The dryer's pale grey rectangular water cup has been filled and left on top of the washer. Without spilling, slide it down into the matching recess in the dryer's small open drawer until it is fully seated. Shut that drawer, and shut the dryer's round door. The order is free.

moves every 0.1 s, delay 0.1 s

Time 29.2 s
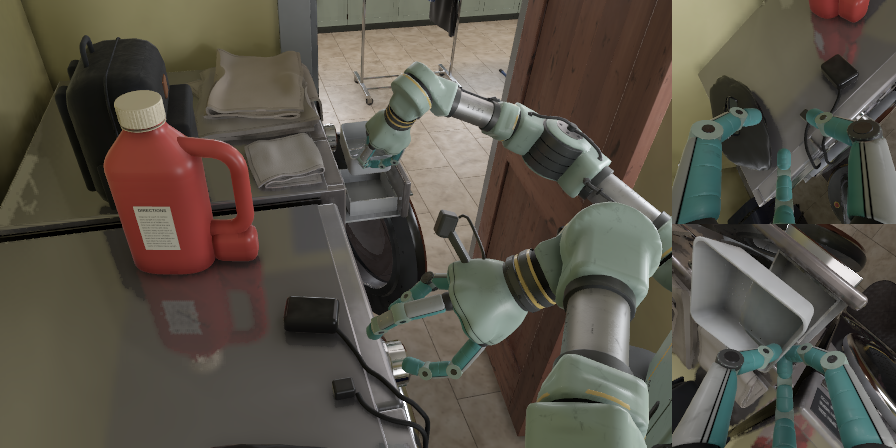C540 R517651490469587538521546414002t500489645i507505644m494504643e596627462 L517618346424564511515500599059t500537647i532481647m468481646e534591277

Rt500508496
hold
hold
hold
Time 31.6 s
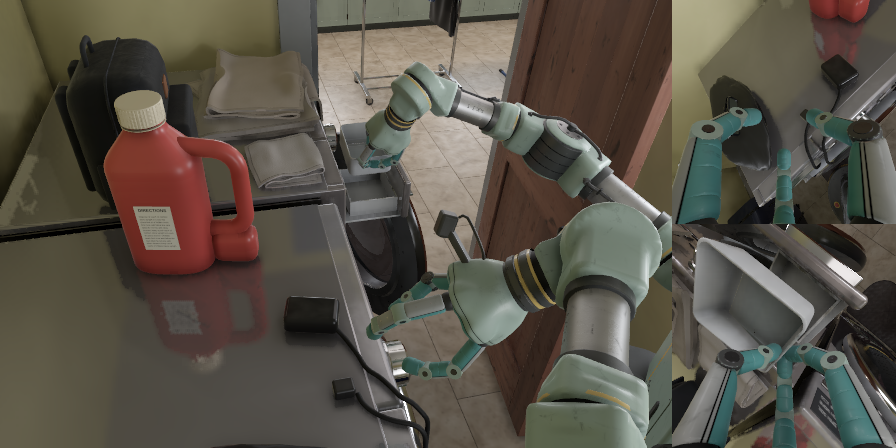C540 R517651490469587538521546414002t500488645i507506643m494504643e596627462 L517618346424564511515500599059t500537647i532481647m468481646e534591277

R500513505
R501519505i495495497
R501522505
R500524504
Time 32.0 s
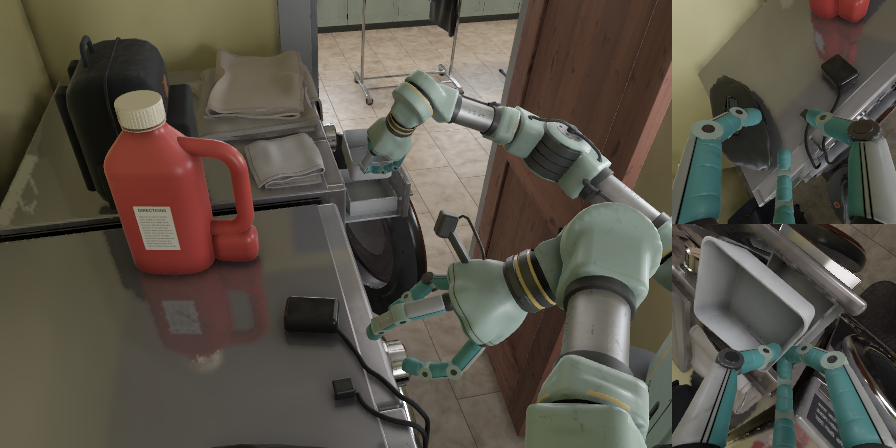C540 R519658491469587538521546414002t500488645i506506643m494504643e598631466 L517618346424564511515500599059t500537647i532481647m468481646e534591277

R498524504
R497522503
R497519502t500509495i494494496
R497515501
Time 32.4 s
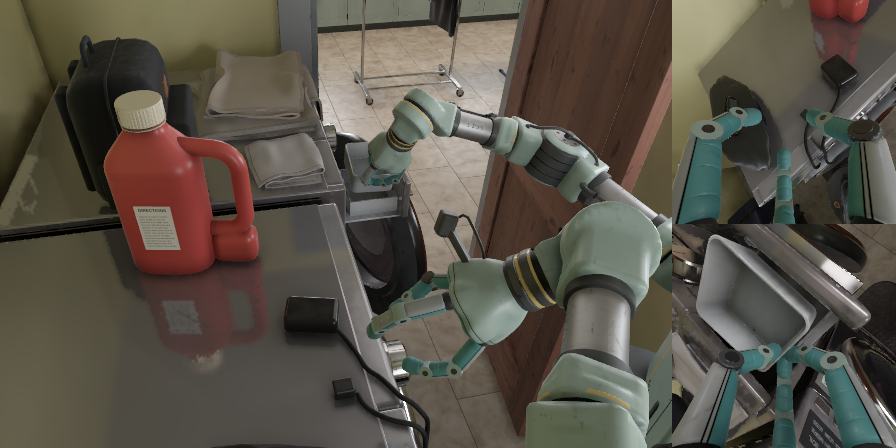C540 R519665491469587538521546414002t500488645i506506644m494504643e600636469 L517618346424564511515500599059t500537647i532481647m468481646e534591277

R497511501
R497506502
R497503502
hold
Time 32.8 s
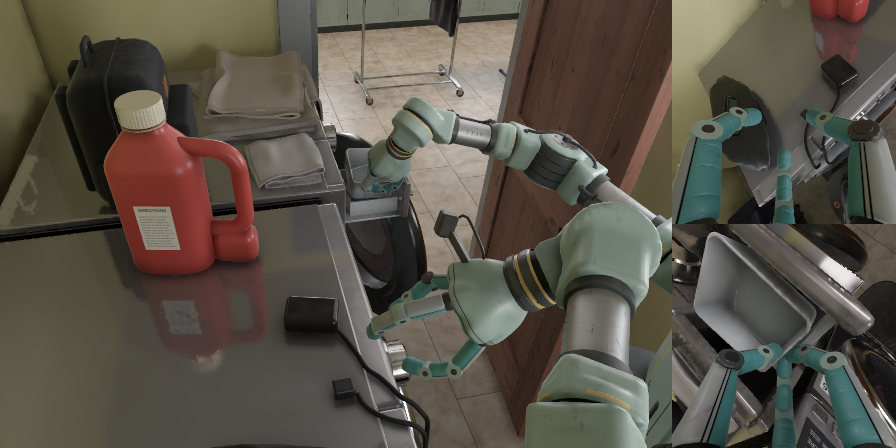C540 R519668491469587538521546414002t500489645i506506644m494504643e600638469 L517618346424564511515500599059t500537647i532481647m468481646e534591277

hold
R496500502499498498500
R496500502498497496500
R496500502497496495500
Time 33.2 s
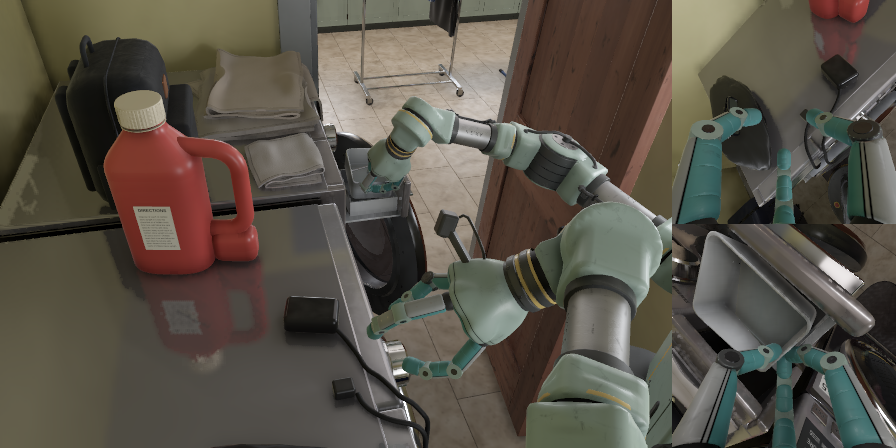C540 R519668491470588537524544413002t500489645i506506644m494504643e599637468 L517618346424564511515500599059t500537647i532481647m468481646e534591277

R496501503497497495500
R496502503496498496500
R495503503495499498500
R496505504494499499500
